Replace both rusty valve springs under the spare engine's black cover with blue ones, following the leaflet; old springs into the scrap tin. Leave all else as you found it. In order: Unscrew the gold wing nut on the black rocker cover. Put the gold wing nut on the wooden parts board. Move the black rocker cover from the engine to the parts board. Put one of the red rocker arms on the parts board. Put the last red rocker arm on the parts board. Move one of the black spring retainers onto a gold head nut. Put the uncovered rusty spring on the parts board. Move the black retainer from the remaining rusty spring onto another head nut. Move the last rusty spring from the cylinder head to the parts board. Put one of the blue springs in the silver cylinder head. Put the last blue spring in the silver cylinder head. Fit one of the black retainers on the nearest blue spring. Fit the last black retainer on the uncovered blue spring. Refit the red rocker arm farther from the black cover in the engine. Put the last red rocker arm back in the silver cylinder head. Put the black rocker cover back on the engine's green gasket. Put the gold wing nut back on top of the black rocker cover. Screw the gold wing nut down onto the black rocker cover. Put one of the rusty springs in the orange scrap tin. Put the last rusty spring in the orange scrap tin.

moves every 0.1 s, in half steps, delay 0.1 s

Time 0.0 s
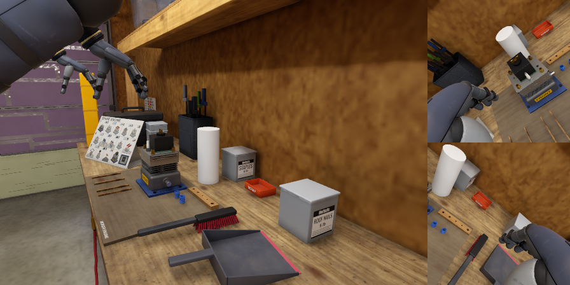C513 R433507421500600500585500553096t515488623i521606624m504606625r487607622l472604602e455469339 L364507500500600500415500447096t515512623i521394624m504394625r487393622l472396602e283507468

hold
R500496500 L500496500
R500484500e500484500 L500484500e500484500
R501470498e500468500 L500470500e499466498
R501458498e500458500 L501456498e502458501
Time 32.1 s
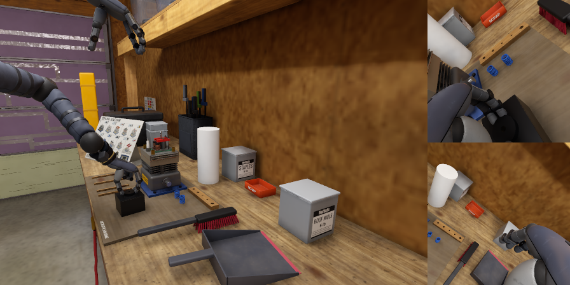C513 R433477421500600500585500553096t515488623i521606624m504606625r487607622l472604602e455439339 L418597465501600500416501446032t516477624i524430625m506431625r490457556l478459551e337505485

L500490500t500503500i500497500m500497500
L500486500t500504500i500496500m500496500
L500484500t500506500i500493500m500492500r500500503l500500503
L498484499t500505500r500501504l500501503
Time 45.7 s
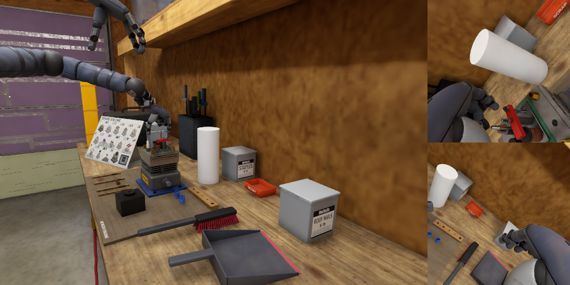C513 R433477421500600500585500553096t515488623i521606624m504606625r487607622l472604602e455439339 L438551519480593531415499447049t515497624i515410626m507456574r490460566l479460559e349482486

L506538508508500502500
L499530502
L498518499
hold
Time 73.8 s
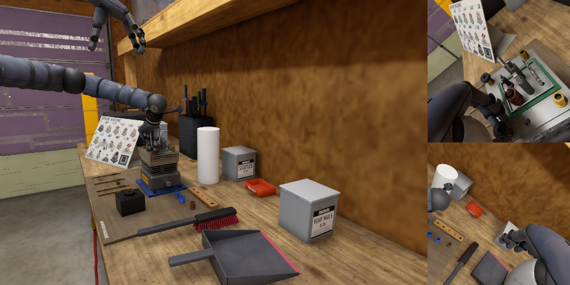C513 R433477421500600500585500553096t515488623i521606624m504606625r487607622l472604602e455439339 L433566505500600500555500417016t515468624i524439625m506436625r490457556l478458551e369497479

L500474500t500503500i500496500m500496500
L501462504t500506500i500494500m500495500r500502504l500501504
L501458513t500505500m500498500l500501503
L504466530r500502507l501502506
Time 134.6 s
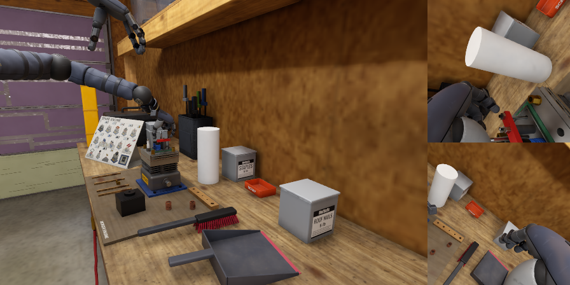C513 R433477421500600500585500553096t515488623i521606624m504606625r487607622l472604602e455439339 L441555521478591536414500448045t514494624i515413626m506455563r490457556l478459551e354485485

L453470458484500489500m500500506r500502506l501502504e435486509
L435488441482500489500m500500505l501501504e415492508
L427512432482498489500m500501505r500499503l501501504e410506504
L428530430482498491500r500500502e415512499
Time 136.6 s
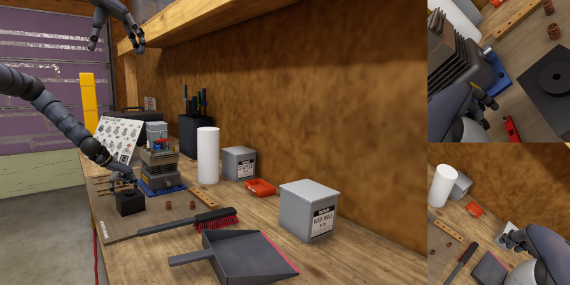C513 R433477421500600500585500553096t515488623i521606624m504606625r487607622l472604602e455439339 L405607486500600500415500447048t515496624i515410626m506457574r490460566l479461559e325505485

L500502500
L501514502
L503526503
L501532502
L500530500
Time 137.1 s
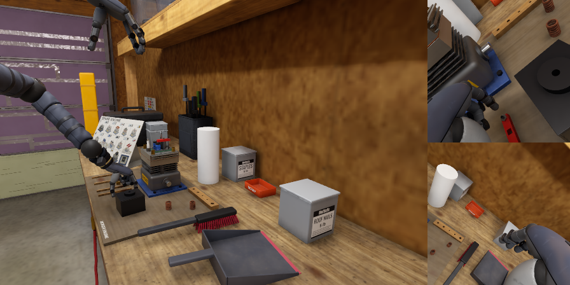C513 R433477421500600500585500553096t515488623i521606624m504606625r487607622l472604602e455439339 L406610487500600500415500447048t515496624i515410626m506457574r490460566l479461559e327506485

L500518500
hold
hold
hold
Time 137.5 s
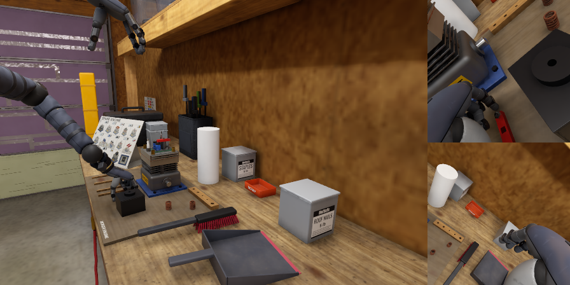C513 R433477421500600500585500553096t515488623i521606624m504606625r487607622l472604602e455439339 L406614487500600500415500447048t515496624i515410626m506457574r490460566l479461559e328509484

hold
hold
Li501500499
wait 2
Lt500495500i500507500
Li500508501
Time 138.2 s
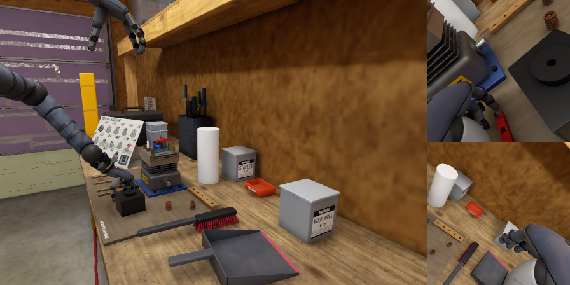C513 R433477421500600500585500553096t515488623i521606624m504606625r487607622l472604602e455439339 L406614487500600500415500447048t515496624i515410625m506457574r490460566l479461559e328509484

Lt500495500i500507501
Lt500496500i500506500
Lt500496500
Lt500501500i500505500
Lt500497500i500503500
Lt500492500i500507500m500500498r500499498l500499499
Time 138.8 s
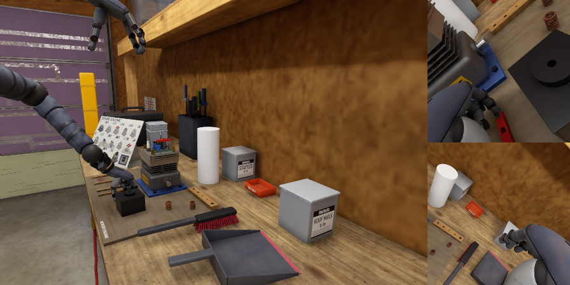C513 R433477421500600500585500553096t515488623i521606624m504606625r487607622l472604602e455439339 L406613487500600500415500447039t515491624i515419625m506457574r490460566l479461559e328509484

Lt501487499i501511499m500500497r500500497l501500497
Lm500500497r500500497l501500497
L500496500i501513498m500500497r500500497l501500497
L500484500t500489499m500500497r500500497
L500468500i501513499m500500497r500500497l500500498
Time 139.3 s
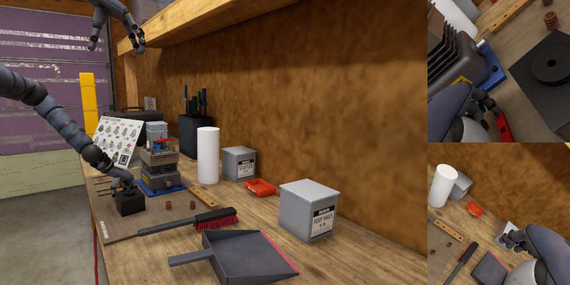C513 R433477421500600500585500553096t515488623i521606624m504606625r487607622l472604602e455439339 L406613487500600500415500447037t515490624i515420625m506457570r490460562l479461555e328509484

L500450500i501512499m500500497r500500497l500500498
L500432500e479454507
L503414503m500500497r500499498l500499498
L508402508
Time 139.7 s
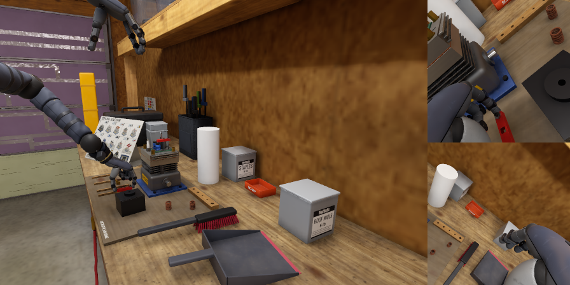C513 R433477421500600500585500553096t515488623i521606624m504606625r487607622l472604602e455439339 L406601487500600500415501447037t515490624i515420625m506457566r491460559l479461553e324503485

L512398518
L518396526m500499498r499499498l500499499
L523400531
L527404537
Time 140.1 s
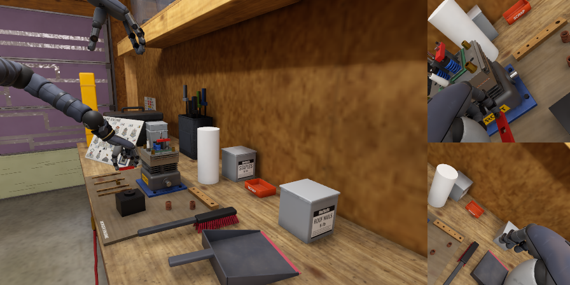C513 R433477421500600500585500553096t515488623i521606624m504606625r487607622l472604602e455439339 L409579491500600500415501447037t515490624i515420625m506456564r490459557l479459551e317493485

Re500500500 L532408542m500499499r500498499l500499499e504468501
L534410549
L537414554
L542420559
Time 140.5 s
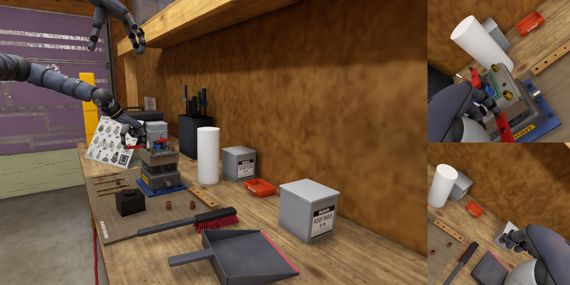C513 R433477421500600500585500553096t515488623i521606624m504606625r487607622l472604602e455439339 L416559501500600500415500447038t515490624i515420625m506455562r490457556l478458550e317487485

L545426564
L548434567
L551446572
L553462573e567482504
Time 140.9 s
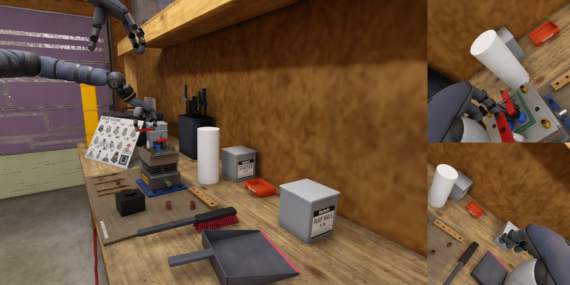C513 R433477421500600500585500553096t515488623i521606624m504606625r487607622l472604602e455439339 L425544515500600500415500447038t515490624i515420625m506455562r490457556l478458550e325482486

L545490564
L536514551
L523544536
L513558522
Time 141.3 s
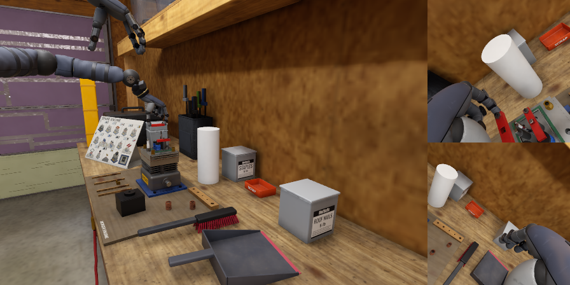C513 R433477421500600500585500553096t515488623i521606624m504606625r487607622l472604602e455439339 L435544528500600500415500448038t515490624i515420625m506455562r490457556l478458550e339481487

L504554509
L499538502
L500518500
hold
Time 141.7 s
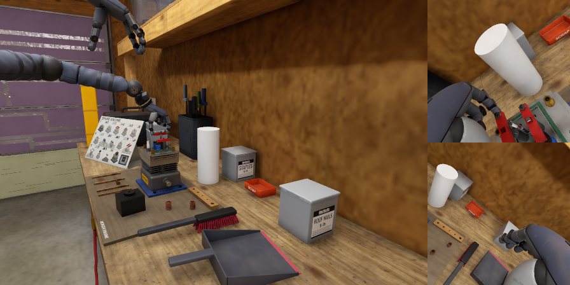C513 R433477421500600500585500553096t515488623i521606624m504606625r487607622l472604602e455439339 L436554530500600500415500447038t515490624i515420625m506455562r490457556l478458550e343486487

hold
hold
L501502498
L501504496
L503506497
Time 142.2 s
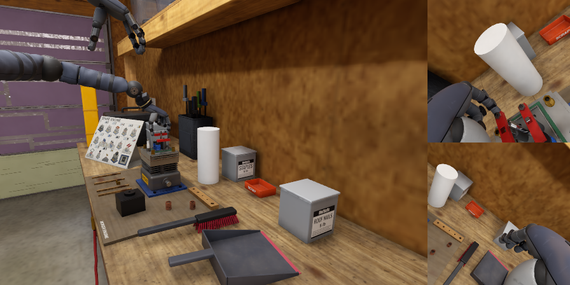C513 R433477421500600500585500553096t515488623i521606624m504606625r487607622l472604602e455439339 L436554530500600500415500447038t515490624i515420625m506455562r490457556l478458550e344486487

L502506499500498500500
L501506498
L501504498
L500502500
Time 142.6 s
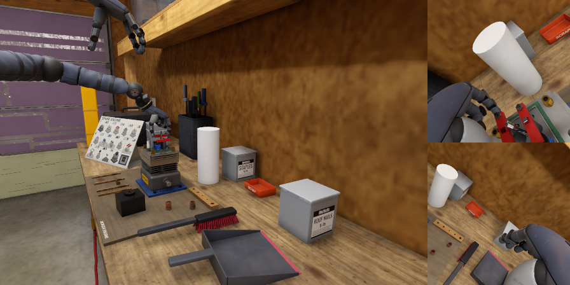C513 R433477421500600500585500553096t515488623i521606624m504606625r487607622l472604602e455439339 L436556529500600500415500447038t515490624i515420625m506455562r490457556l478458550e344487487

hold
hold
hold
L500506500
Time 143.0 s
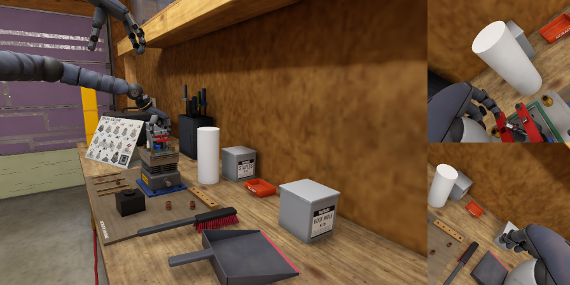C513 R433477421500600500585500553096t515488623i521606624m504606625r487607622l472604602e455439339 L436556530500600500415500447038t515490624i515420625m506455562r490457556l478458550e344487487

L498512499
L500514500
L500512500
L501508498
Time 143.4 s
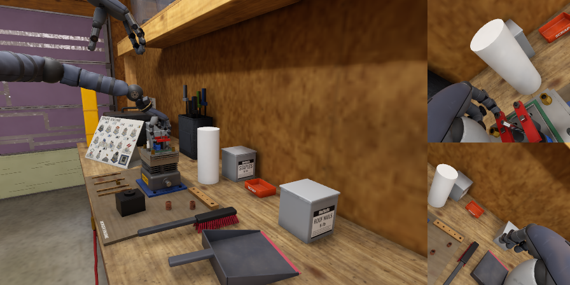C513 R433477421500600500585500553096t515488623i521606624m504606625r487607622l472604602e455439339 L436558530500600500415500447038t515490624i515420625m506455562r490457556l478458550e345488487

hold
Lt502488499
hold
hold
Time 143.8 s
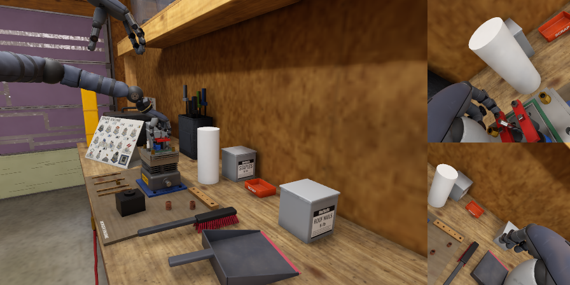C513 R433477421500600500585500553096t515488623i521606624m504606625r487607622l472604602e455439339 L436559529500600500415500447038t515490624i515420625m506455562r490457556l478458550e345488487

hold
L500498500t501491500i501509500e502494501
Lt500497500i500503500e502494501
L501496498t500501500i500499500
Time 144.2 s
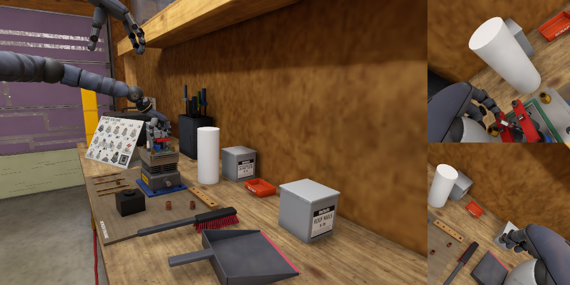C513 R433477421500600500585500553096t515488623i521606624m504606625r487607622l472604602e455439339 L436559530500600500415500447038t516490624i515419626m506455562r490457556l478458550e345488487

L501494498t500502500i500498500
L500484500t500503500i500497500
L500474500t500504500i500496500
L499468498t500505500i500493500m500501505r500502504l501502502
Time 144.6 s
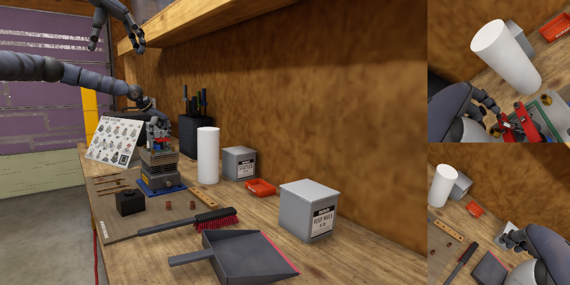C513 R433477421500600500585500553096t515488623i521606624m504606625r487607622l472604602e455439339 L436557530500600500415500447042t515493624i515416626m506455562r490457556l478458550e345487487

L499470498m500502507l501502505
L498482499m500501508r500502507l500501504
L500494500m500500506r500500504l500501506
Lm500500504r500500504
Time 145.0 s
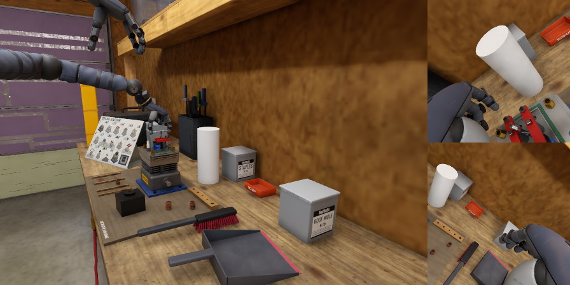C513 R433477421500600500585500553096t515488623i521606624m504606625r487607622l472604602e455439339 L436552529500600500415500447049t515497624i515410626m506456570r490459562l478460555e343485487

Lm500500503l501501504
Li500499500l500500501
Lt500501500i501497500m500500505r500501501
Lt500506500i504492500m499495522r500501501
Lt500511500i506491500m499472544
